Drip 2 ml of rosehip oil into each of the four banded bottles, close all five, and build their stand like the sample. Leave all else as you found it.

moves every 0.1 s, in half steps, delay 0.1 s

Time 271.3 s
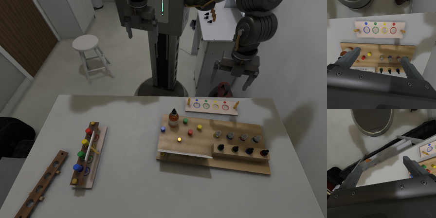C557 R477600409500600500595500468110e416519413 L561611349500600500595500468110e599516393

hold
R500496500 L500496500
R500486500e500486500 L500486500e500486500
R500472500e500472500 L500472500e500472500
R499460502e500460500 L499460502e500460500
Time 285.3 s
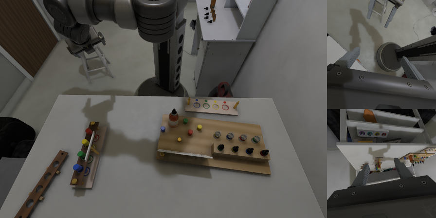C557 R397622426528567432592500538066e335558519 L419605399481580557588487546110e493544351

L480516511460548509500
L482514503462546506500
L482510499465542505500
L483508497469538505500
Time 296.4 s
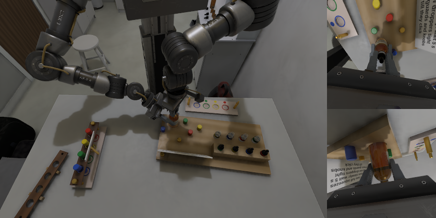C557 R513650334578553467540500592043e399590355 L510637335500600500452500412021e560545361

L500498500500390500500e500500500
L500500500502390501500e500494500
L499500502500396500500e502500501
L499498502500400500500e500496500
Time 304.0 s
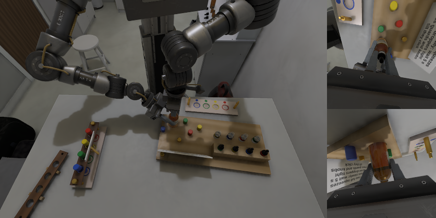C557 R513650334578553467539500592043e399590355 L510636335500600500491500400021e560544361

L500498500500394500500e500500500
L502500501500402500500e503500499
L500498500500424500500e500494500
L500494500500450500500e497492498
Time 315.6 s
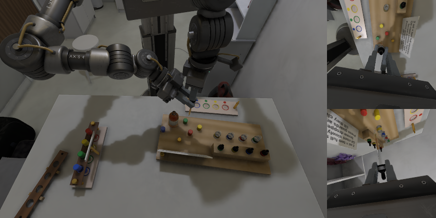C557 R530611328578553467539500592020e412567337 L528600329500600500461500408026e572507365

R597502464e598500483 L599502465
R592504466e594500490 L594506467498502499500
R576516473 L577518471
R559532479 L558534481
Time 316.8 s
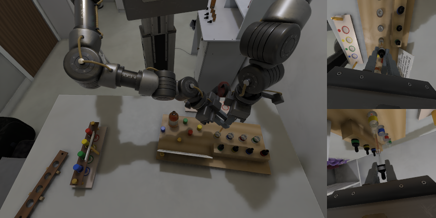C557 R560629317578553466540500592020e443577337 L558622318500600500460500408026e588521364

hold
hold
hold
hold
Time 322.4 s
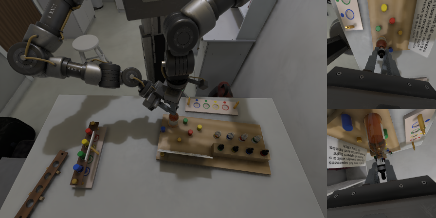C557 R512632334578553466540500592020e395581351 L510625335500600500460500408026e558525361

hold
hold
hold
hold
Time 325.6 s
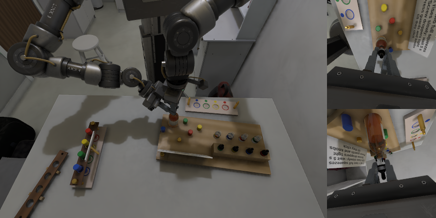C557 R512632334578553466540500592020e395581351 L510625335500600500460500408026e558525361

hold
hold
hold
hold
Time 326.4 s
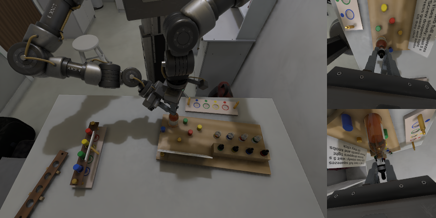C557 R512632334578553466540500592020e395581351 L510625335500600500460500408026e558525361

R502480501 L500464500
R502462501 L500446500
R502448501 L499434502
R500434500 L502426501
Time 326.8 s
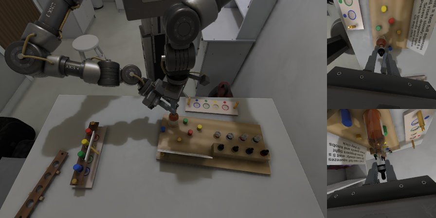C557 R512628334578553466540500592020e394579350 L510619335500600500460500408026e558521362

R500430500500498500500 L500430500e505448512
R500440500 L500442500e500454512
R502458501 L502458501
R508476498 L508476498
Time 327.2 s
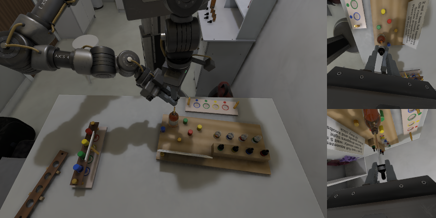C557 R512614334578553466540500592020e394569346 L510604335500600500460500408026e560510364

R520492493 L517490494
R541498485 L539498486
R561500480e562498469 L562500478
R582500471e581498464 L583502472
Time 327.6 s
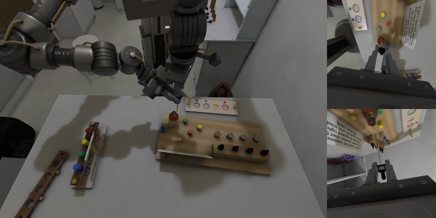C557 R516611333578553467539500592020e398567343 L514601334500600500460500408026e563508365

R596500466e595500465 L598500467
R604500466e603502470 L603500463
R604498466e605498476 L603500463
R596502466e598498483 L597504464
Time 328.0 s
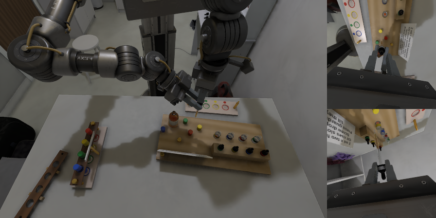C557 R536611326578553467539500592020e418567335 L534601327500600500460500408026e576507366

R592506466e591502491 L591508468
R575520475e576512501 L575520475
R555534481e554520506 L555534481
R534550490e535532511 L535550488
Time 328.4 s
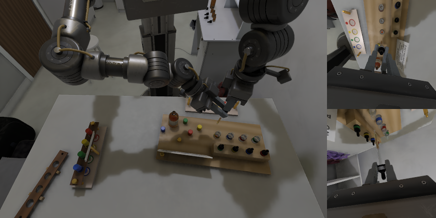C557 R556613319578553467539500592020e437568333 L553603320500600500460500408026e586508367

R514556496e517536515 L515562495
R501554498e505534515 L504566498
R498544499e502526513 L498558499
R499532502e502518508 L499544502
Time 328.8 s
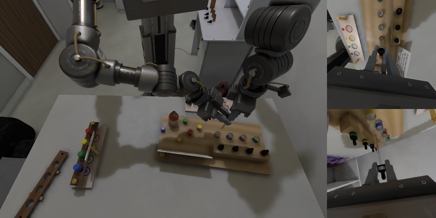C557 R560624317578553467539500592020e443575336 L558615318500600500460500408026e588517365

R499520502 L499528502
R499510502 L500512500
hold
hold
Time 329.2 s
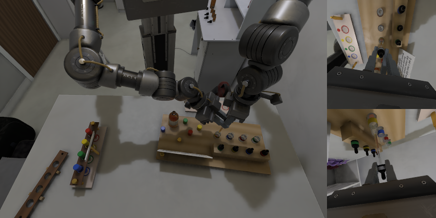C557 R560630317578553467539500592020e443578337 L558622318500600500460500408026e587522364

hold
hold
L500498500500500500474
hold
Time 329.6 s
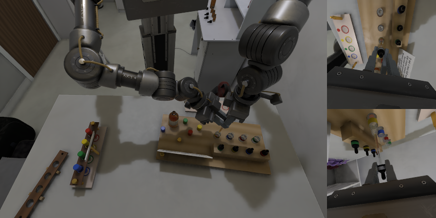C557 R560629317578553467539500592020e443577337 L558622318500600500460500408026e588522364

hold
L498500499
hold
L500500500
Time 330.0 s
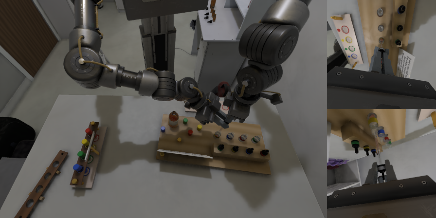C557 R560629317578553467539500592020e443577337 L558622318500600500460500408004e587522364

hold
hold
hold
hold
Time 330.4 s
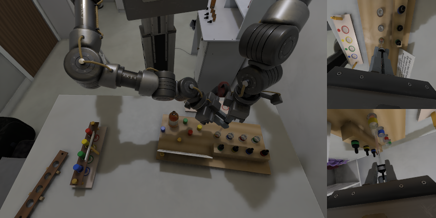C557 R560629317578553467539500592020e443577337 L558622318500600500460500408004e588522364

hold
hold
R502492501 L500492500
R500480500 L500482500
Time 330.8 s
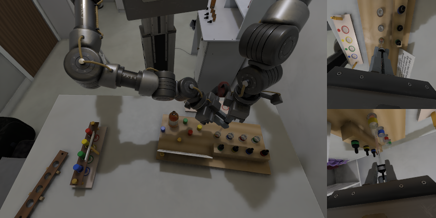C557 R560629317578553467539500592020e443577337 L558622318500600500460500408004e588522364

R499462502 L497464501
R496448502 L495448501
R484438507e481464484 L483438506
R467438513e465462484 L467438513
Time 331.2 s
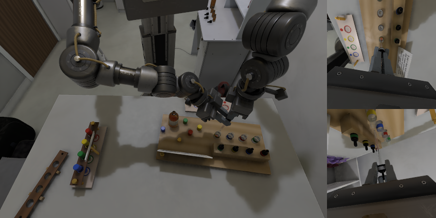C557 R560622317578553467539500592020e442574336 L558615318500600500460500408004e588517365

R444450520e446468489 L442452519
R424468527e428480497 L424468527
R407482531e410492507 L407484531
R398494535e400498516 L398494535
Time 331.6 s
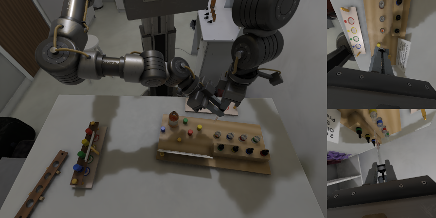C557 R549612321578553466540500592020e431567333 L547605322500600500460500408004e584510366

R394500538e396498523 L394500538
R397500537 L396502539
R405500535 L405500535
R418500529 L419500531e438500499
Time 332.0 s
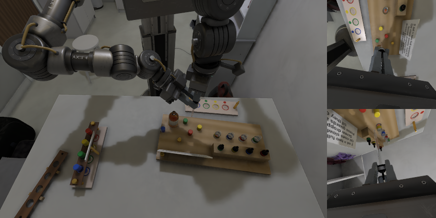C557 R527611329578553466539500592020e409567338 L525604330500600500460500408004e570510364

R438500522 L440502523
R460502513 L460502516
R483504506 L483504506
R495510501 L496510502
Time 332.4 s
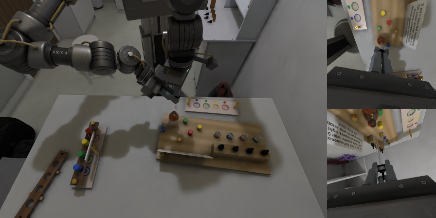C557 R513611334578553467539500592020e395567344 L511604335500600500460500408004e560510364

R500524500 L502524501
R498538499500502500500 L500540500
R498556499 L500556500
R498568499e502542520 L500568500
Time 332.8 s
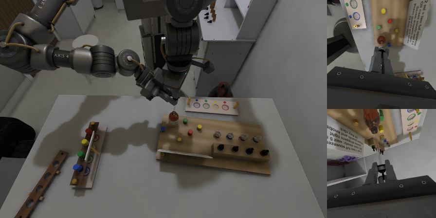C557 R512616334578553467539500592020e394571347 L510609335500600500460500408004e559514363

R500566500 L500566500
R500552500 L502554501
R502534501 L502536501
R502518501 L502520501
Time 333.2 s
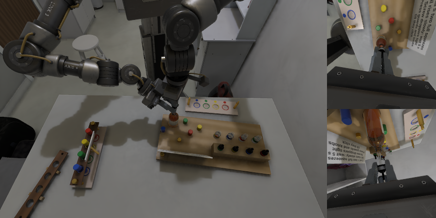C557 R512630334578553467539500592020e394579351 L510622335500600500460500408004e558523361

R500508500
hold
hold
L499500502500498500522
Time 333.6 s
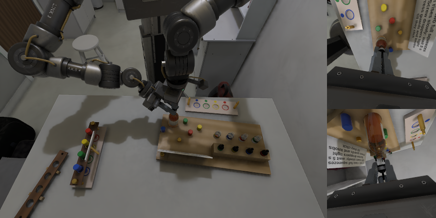C557 R512632334578553466540500592020e395581352 L510625335500600500460500409004e558525361

hold
hold
hold
hold
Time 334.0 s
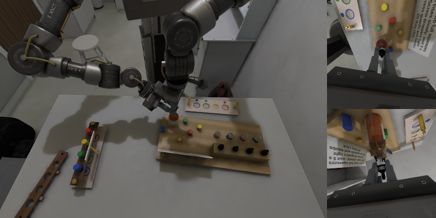C557 R512632334578553466540500592020e395581351 L510625335500600500460500408023e558525361

hold
hold
hold
hold
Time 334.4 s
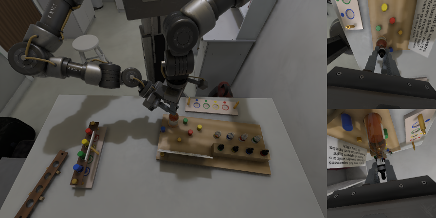C557 R512632334578553466540500592020e395581351 L510625335500600500460500408026e558525361

hold
hold
hold
hold
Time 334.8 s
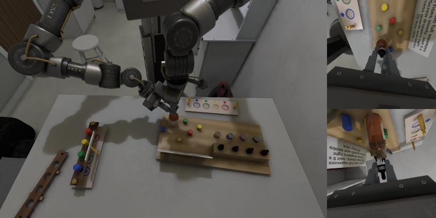C557 R512632334578553466540500592020e395581351 L510625335500600500460500408026e558525361

hold
hold
hold
hold
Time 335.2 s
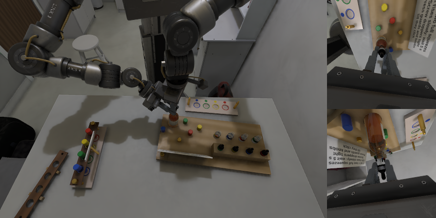C557 R512632334578553466540500592020e395581351 L510625335500600500460500408026e558525361

hold
hold
hold
hold
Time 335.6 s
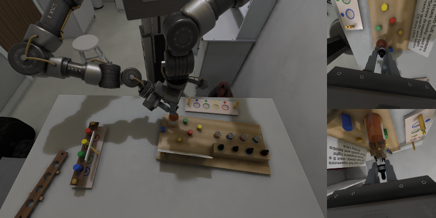C557 R512632334578553466540500592020e395581351 L510625335500600500460500408026e558525361

hold
hold
hold
hold
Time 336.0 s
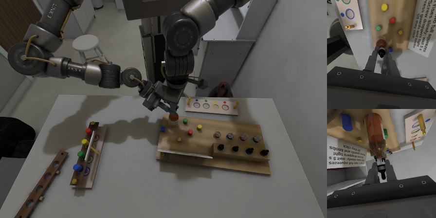C557 R512632334578553466540500592020e395581351 L510625335500600500460500408026e558525361

hold
hold
hold
hold
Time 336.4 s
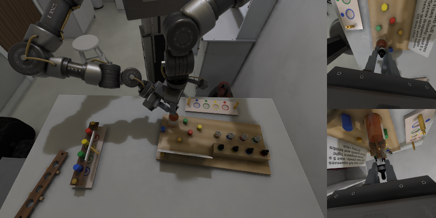C557 R512632334578553466540500592020e395581351 L510625335500600500460500408026e558525361

hold
hold
hold
hold
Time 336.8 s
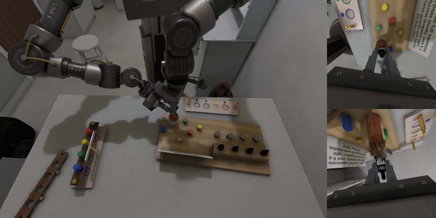C557 R512632334578553466540500592020e395581351 L510625335500600500460500408026e558525361

hold
hold
hold
hold
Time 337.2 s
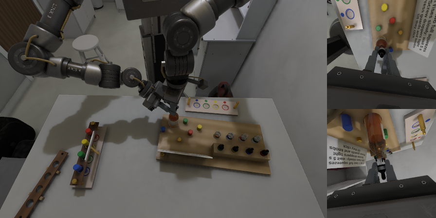C557 R512632334578553466540500592020e395581351 L510625335500600500460500408026e558525361

hold
hold
hold
hold
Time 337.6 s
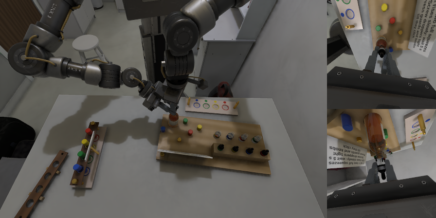C557 R512632334578553466540500592020e395581351 L510625335500600500460500408026e558525361

hold
hold
hold
hold
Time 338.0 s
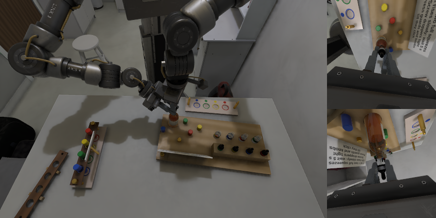C557 R512632334578553466540500592020e395581351 L510625335500600500460500408026e558525361

hold
hold
hold
hold
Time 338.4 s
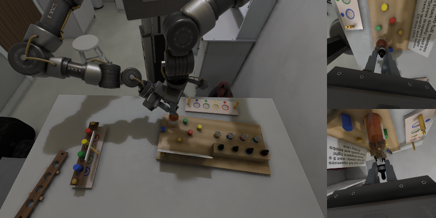C557 R512632334578553466540500592020e395581351 L510625335500600500460500408026e558525361

R500490500 L500482500
R500480500 L500464500
R500464500500498500500 L502446501
R500448500 L502436501e504448509
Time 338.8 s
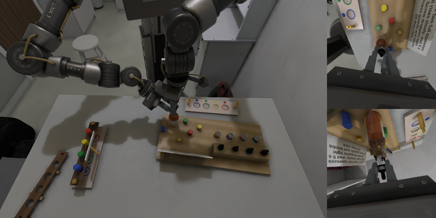C557 R512630334578553466540500592020e394580351 L510621335500600500460500408026e558523361

R502434501 L500428500
R502430501 L500428500
R500442500 L502442501
R502458501e506464482 L503458499
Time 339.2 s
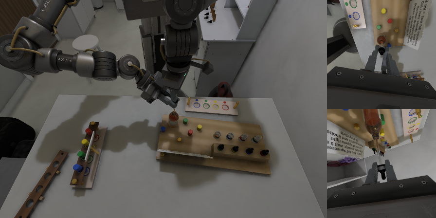C557 R512617334578553467539500592020e394572347 L510607335500600500460500408026e559512364

R508476498 L508478498
R519490495 L517490494
R539498488 L537498489
R559500482 L559500482
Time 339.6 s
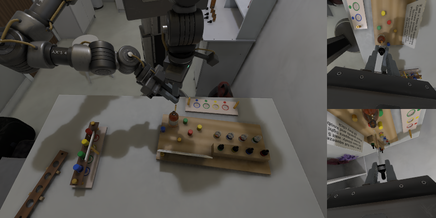C557 R514611334578553467539500592020e396567344 L512601335500600500460500408026e561508365

R581500476 L584500475
R598500472e600498464 L601500471
R606500469 L607500468
R607498468 L607500468
